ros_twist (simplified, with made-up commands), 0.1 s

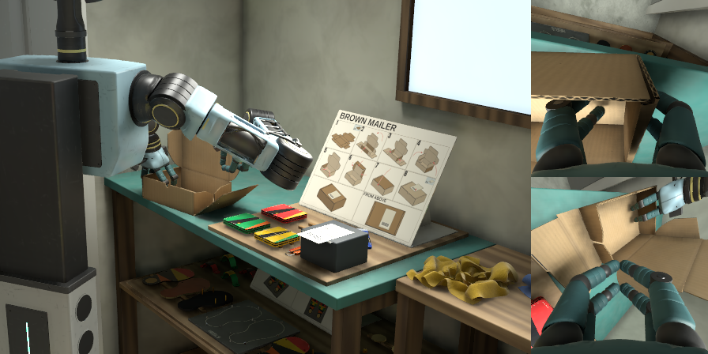R 528 -167 999, 48 56 -68, 44 52 73, 0, tips 19 -7 131, 19 8 131, -19 8 131, -19 -7 131. L 607 93 872, 21 -11 -97, 37 93 -2, 43, tips 19 30 131, 19 -29 131, -19 -29 131, -19 30 131. Base. Camera -1336 -968 1561, 90 34 -28, 35 -94 2

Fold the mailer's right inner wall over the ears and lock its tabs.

right_twist: {linear: {x: 0.136, y: 0.022, z: -0.007}, angular: {x: -0.02, y: -0.08, z: -0.38}}
right_gripper: {position: 0.000}
right_thumb: {thumb_x: 0.000, thumb_y: 0.022, thumb_z: -0.019}
right_index: {index_x: 0.000, index_y: -0.023, index_z: -0.016}
right_middle: {middle_x: 0.000, middle_y: -0.008, middle_z: -0.019}
right_ring: {ring_x: 0.000, ring_y: 0.026, ring_z: -0.020}
left_twist: {linear: {x: 0.000, y: 0.000, z: 0.000}, angular: {x: 0.00, y: 0.00, z: 0.00}}
left_gripper: {position: 0.055}
left_thumb: {thumb_x: 0.000, thumb_y: 0.000, thumb_z: 0.000}
left_index: {index_x: 0.000, index_y: 0.000, index_z: 0.000}
left_middle: {middle_x: 0.000, middle_y: 0.000, middle_z: 0.000}
left_ring: {ring_x: 0.000, ring_y: 0.000, ring_z: 0.000}
cmd_vel: {linear: {x: 0.000, y: 0.000}, angular: {z: 0.00}}
